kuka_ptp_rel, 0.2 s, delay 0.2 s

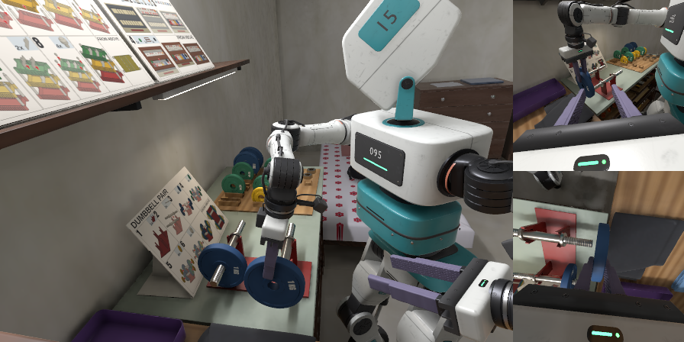R joints 100 -11 -90 61 88 -95 102, 498 95 195, 18 -10 -98, 49 87 0, 24. L joints 79 116 -86 123 -15 60 -88, 325 285 284, 36 -88 -30, -93 -38 0, 64. Torso joints 353. Base. Camera 638 640 695, -22 -89 -40, -96 28 -10

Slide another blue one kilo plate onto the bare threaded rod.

R: PTP_REL {A1 -0.92, A2 -0.09, A3 -0.51, A4 -0.03, A5 -0.63, A6 0.70, A7 0.16}
R: GRIP(9.9)
